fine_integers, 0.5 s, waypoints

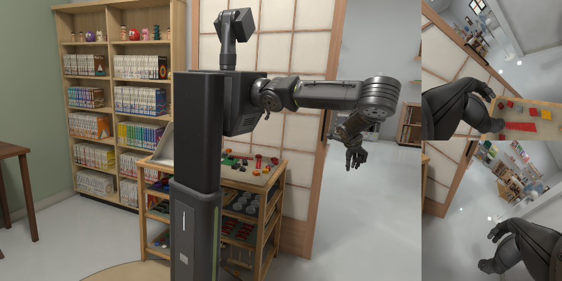R 405 -400 198, 0 0 -100, 98 -17 0, 41, tips 13 12 105, 20 66 106, 5 66 105, -8 34 55, -18 33 50. L 529 128 315, 0 0 -100, -89 45 0, 41, tips 13 -13 105, 20 -66 105, 5 -66 105, -9 -33 55, -18 -32 50. Base. Camera -780 -698 578, 71 66 -25, 69 -73 3
40482,-40027,19808,-24042,-20195,65,4117,1263,1224,10466,2031,6572,10552,518,6629,10525,-842,3350,5529,-1817,3274,5005,52930,12796,31531,16511,-26717,-39,4083,1272,-1293,10459,1976,-6635,10510,519,-6637,10511,-865,-3343,5538,-1763,-3250,4993,0,0,0

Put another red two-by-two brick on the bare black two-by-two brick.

40366,-40126,19821,-24042,-20198,53,4155,1274,1178,10465,2029,6584,10552,515,6634,10522,-845,3358,5478,-1799,3275,5008,52781,12682,31625,16520,-26730,-23,4115,1282,-1263,10462,1974,-6644,10509,517,-6689,10536,-874,-3360,5583,-1726,-3249,5016,2322,-6125,-2071
